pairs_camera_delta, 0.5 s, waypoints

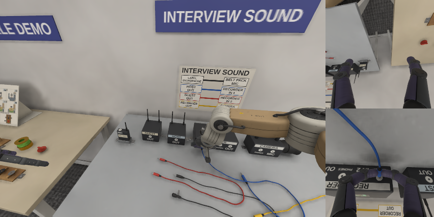R 204 205 659, 8 48 87, -99 -8 14, 5, tips 0 -11 130, 0 10 131. L -453 166 414, 13 48 87, -96 -14 22, 126, tips 0 75 146, 0 -74 147. Base. Head -5 32. Camera 560, 0 -85 -53

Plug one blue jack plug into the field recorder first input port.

R: position x=+3 y=-6 z=+9 rotation rx=+0.1 ry=+0.1 rz=+0.0 grip=-5 thumb thumb_x=+0 thumb_y=+13 thumb_z=-8 index index_x=+0 index_y=-20 index_z=-13 | L: position x=+0 y=+0 z=+0 | base forward=+0 left=+0 turn_left=+0.0
